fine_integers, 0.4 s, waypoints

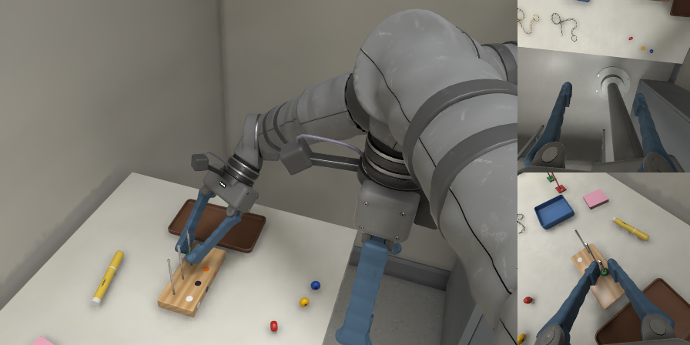R 677 -226 58, 52 49 -70, 69 -72 1, 17. L 414 38 305, 0 0 -100, -37 -93 0, 124. Camera 520 381 724, 4 -79 -62, -100 -5 0
67691,-22559,5835,-24677,-10010,-10357,1651,41435,3774,30529,30844,-5904,-5,12400

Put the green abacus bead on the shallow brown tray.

67577,-22966,13994,-24662,-10026,-10311,939,41432,3778,30532,30844,-5904,0,12400
